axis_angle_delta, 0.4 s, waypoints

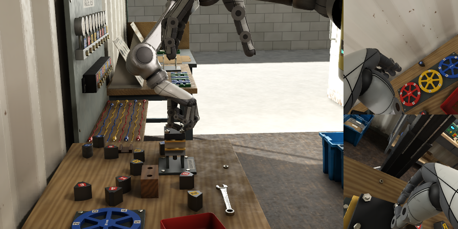R 528 -190 975, 0 -1 -100, -96 28 0, 0, tips 18 39 122, 19 61 124, 7 47 71, -11 44 63. L 499 343 1265, 0 0 -100, -100 0 0, 104, tips 9 10 133, 25 -112 135, 6 -113 135, -11 -113 131. Base. Camera 570 1071 1349, -1 -97 -25, -100 2 -2

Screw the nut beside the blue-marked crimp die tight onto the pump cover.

right position: 0.0 -0.2 -0.3; rotation: 0.00 0.00 -1.00 55.9; thumb: 0.3 2.3 -1.0; index: 0.5 -2.2 -1.4; middle: 0.0 0.0 -0.3; ring: 0.0 0.1 -0.2
left position: 0.0 0.0 0.0; rotation: 0.95 -0.26 0.14 0.1
base: 0.0 0.0 0.0
